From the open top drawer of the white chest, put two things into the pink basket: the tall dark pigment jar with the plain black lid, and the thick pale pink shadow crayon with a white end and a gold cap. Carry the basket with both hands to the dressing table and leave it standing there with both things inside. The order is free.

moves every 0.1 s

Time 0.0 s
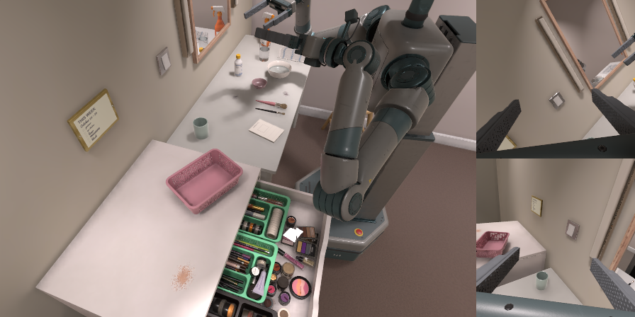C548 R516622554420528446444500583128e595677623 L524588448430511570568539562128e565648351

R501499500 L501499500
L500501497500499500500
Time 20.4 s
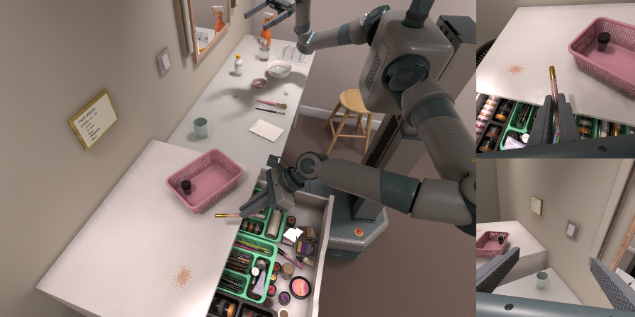C548 R516622554420528446444500583128e594677623 L502683361434574489492507599010e620613324

L473495544502478501500
L474499544502478501500
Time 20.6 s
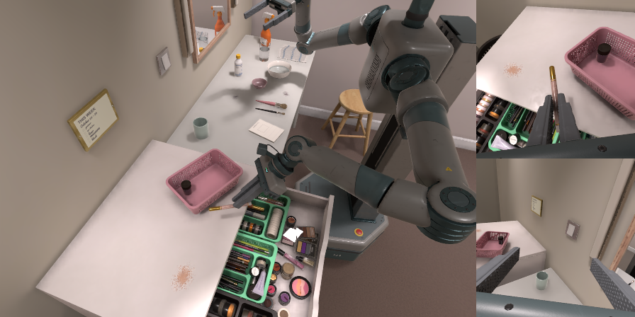C548 R515622554420528446444500583128e594677623 L498683367435574484482506598010e608623325

L474500544502477501500
L475500544502477501500e422548540
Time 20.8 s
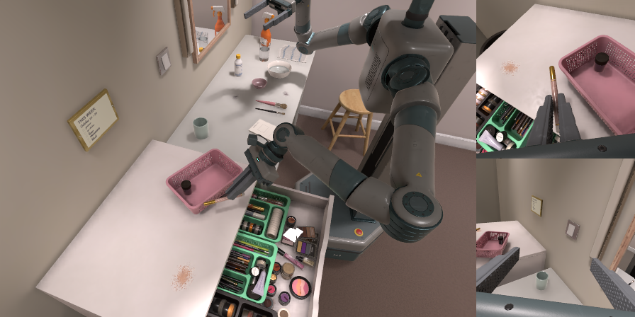C548 R516622554420528446444500583128e594677623 L492683376438574474466504594010e595633330

L475500544502478501500e424541547
L475499544502478501500e427534553
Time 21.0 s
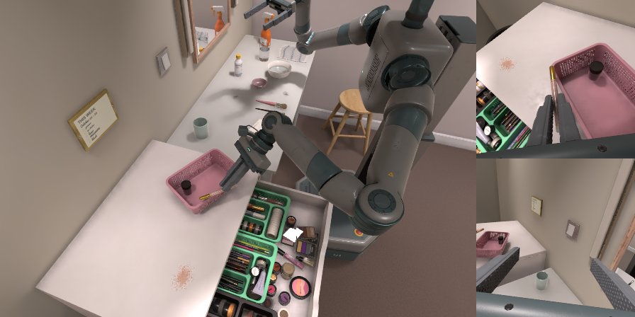C548 R515622554420528446444500583128e594677623 L487684384442574467453503588010e582640337

L476500544502479500500e431527558
L478500543502480500500e438514556
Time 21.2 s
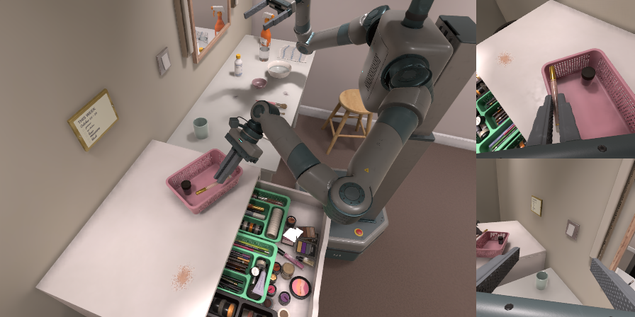C548 R515622554420528446444500583128e594677623 L483684390445575462445501583010e569646347

L481500538501482501500e447501550
L486499528501486501500e461493538
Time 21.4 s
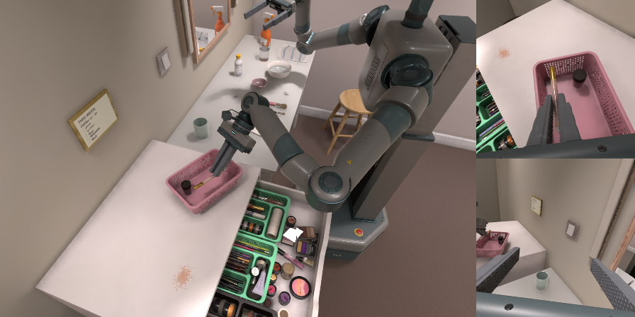C548 R515622554420528446444500583128e594677623 L479684398451575456434501575010e559646356

L491499518500491501500e476494524
L496499508
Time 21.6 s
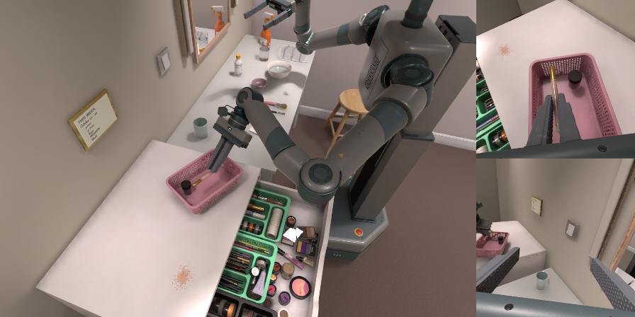C548 R515622554420528446444500583128e594677623 L477684401453575454430500572010e554645360

hold
hold
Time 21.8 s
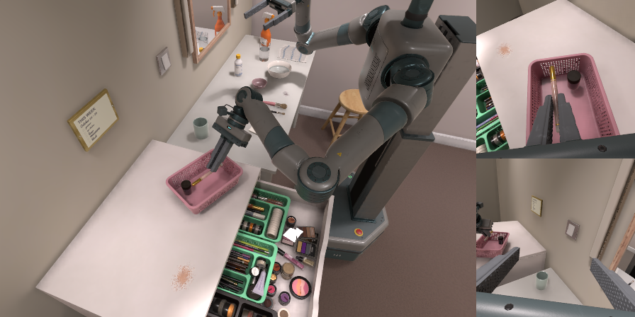C548 R516622554420528446444500583128e594677623 L477684402453575453430500571010e553645362

L501499500
hold
L501500500
L501505500e499499501
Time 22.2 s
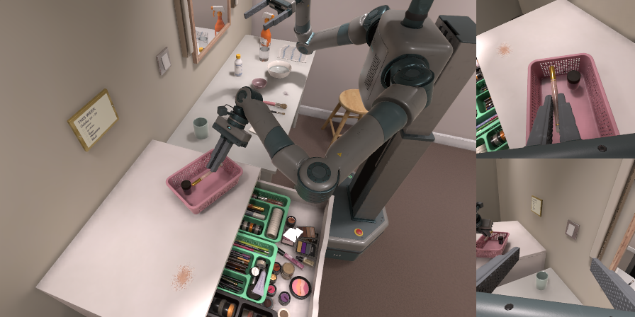C548 R516622554420528446444500583128e594677623 L477684402453575453430500571010e553645362

L501513500e500498499
L501524500e500495498
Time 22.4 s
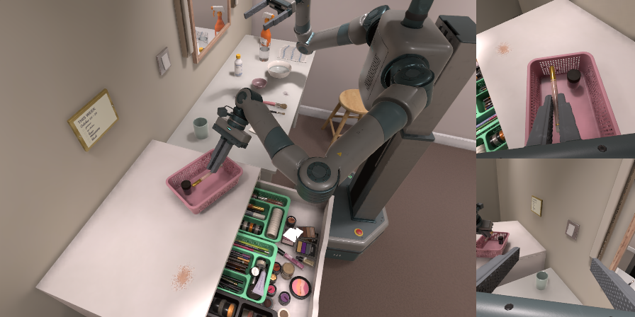C548 R516622554420528446444500583128e594677623 L477685402453575453430500571010e553644361

L501534499e500497499
L501540499e500504502
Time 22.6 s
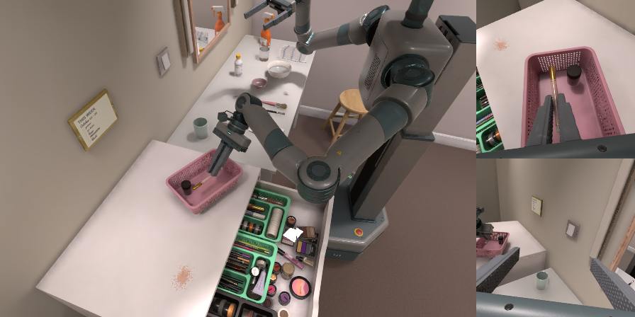C548 R516622554420528446444500583128e594677623 L477692402453575453430500571010e553644361

L501541500
L501534500
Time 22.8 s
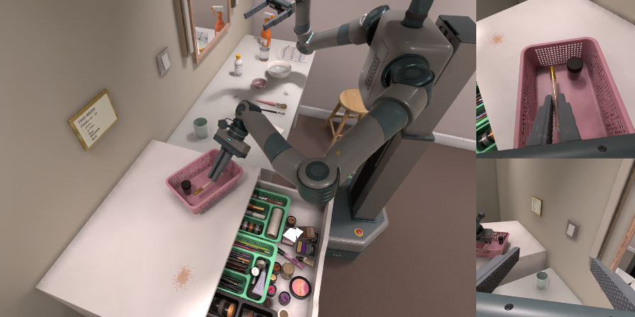C548 R516622554420528446444500583128e594677623 L477697401453575453430500571010e553645361

L501525500
L501516500
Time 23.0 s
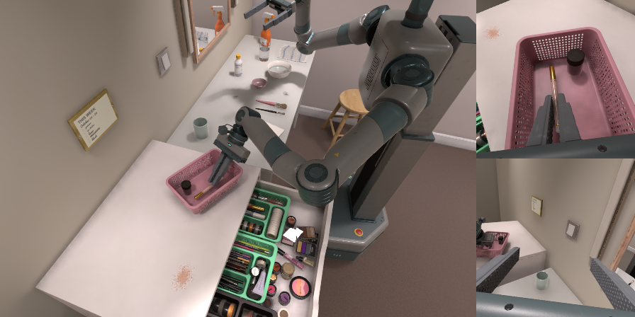C548 R516622554420528446444500583128e594677623 L476704401453575453430500571010e554647362

L501511501500500500512
hold
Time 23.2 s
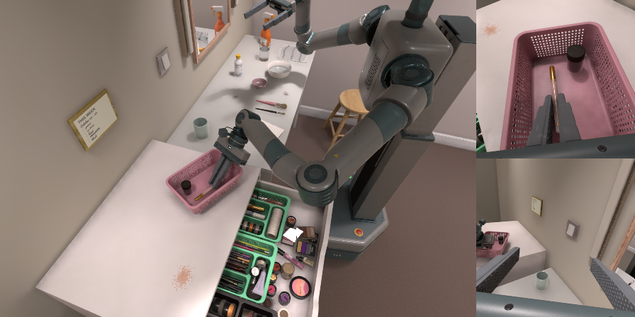C548 R516622554420528446444500583128e594677623 L477706401453575453430500571010e554649362

hold
L501499500
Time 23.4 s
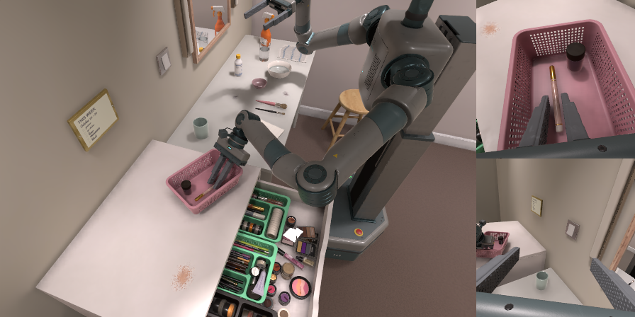C548 R516622554420528446444500583128e595677623 L476708402453575453430500571022e554649362

hold
hold
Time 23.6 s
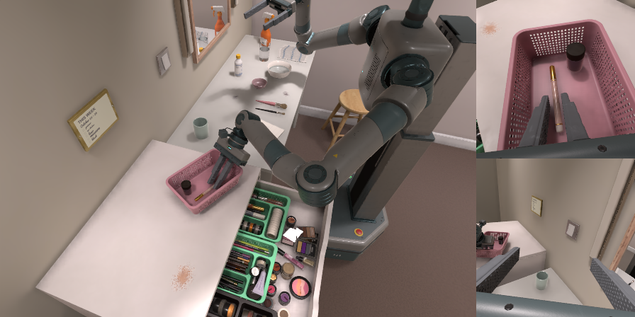C548 R516622554420528446444500583128e595677623 L477708402453575453430500571022e554649362

R499501496 L501494500
R496504490500499499492 L501487500
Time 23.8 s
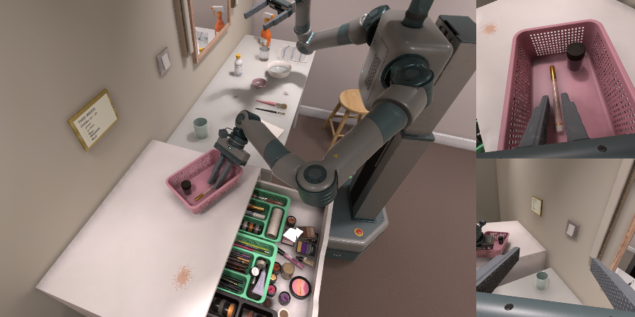C548 R516622554420528446444500583128e594677623 L477707402453575453430500571022e554649362

R490508479501499498500 L501474500
R485512469502499497490 L501463499
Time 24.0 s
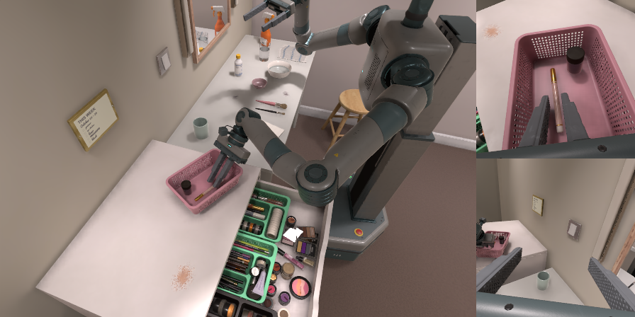C548 R514623551421529446444500583120e592677621 L477704402453575453430500571022e554647362

R480518458502498496500 L500453494501500500500
R477521451502498495492 L499449486503500501504
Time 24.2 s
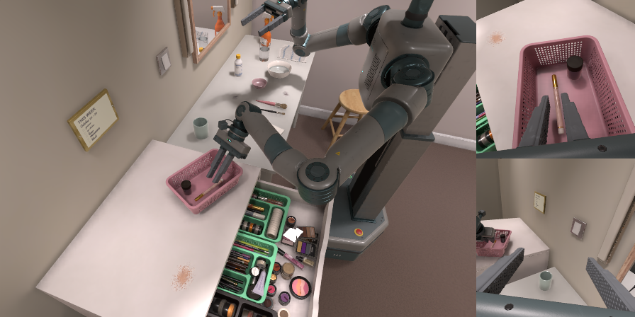C548 R510626544422531446443500582112e587677616 L476696401453575453430500571022e554644361

R475523448502497494500 L499463469505500502500e519476472
R474522446503497494493 L498480455508501503500
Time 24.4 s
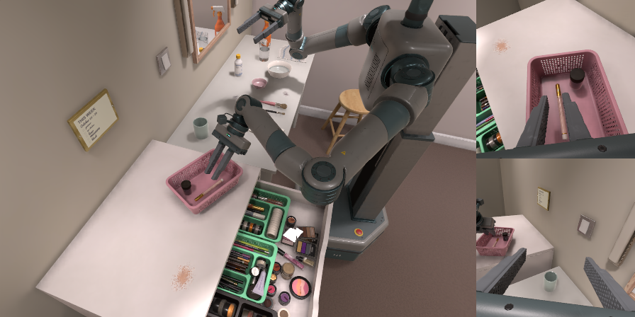C548 R506630535424535445441501581104e582678610 L476688397452575455430497571026e556640357

R474523446503497494500 L498495448508501503500
R474522446503498494492 L497501453508501502500
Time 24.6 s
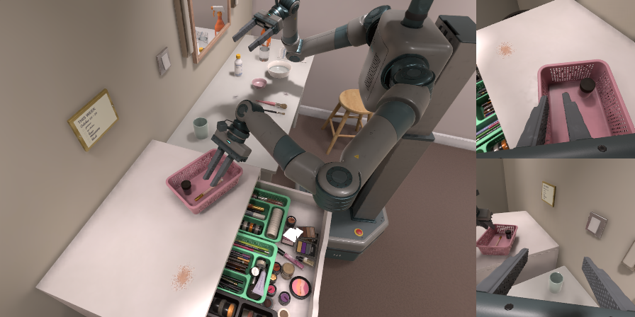C548 R501634525427539444440502580097e576678603 L476687388450577460430492571026e563637349

R474523447502498494500 L498502465506501502500
R473523448502498494492 L499501478504501501500
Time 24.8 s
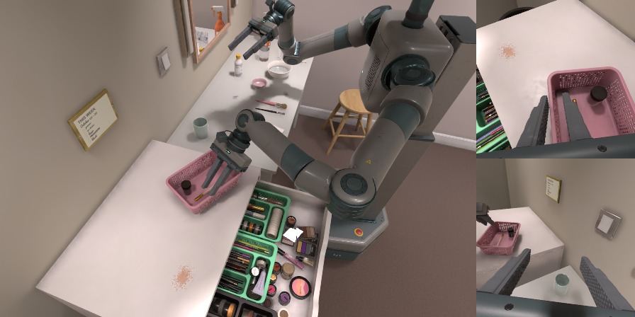C548 R496639515429542444439503579089e571678596 L475688380449578463431489571026e569636345

R474524449502497494500 L500500489
R474523449503497495492e478500456
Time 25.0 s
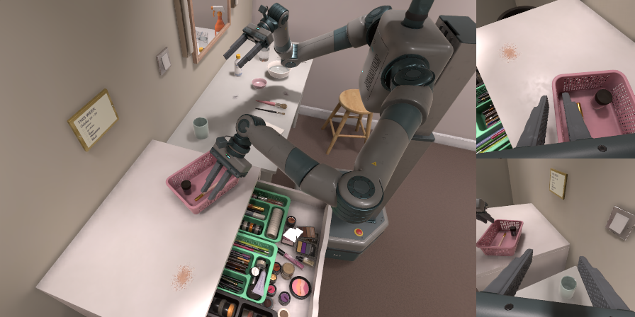C548 R491643506432546443438504578081e567678588 L475688378449578465431487571026e571636343

R474523449503497495500
R474523448502498495492
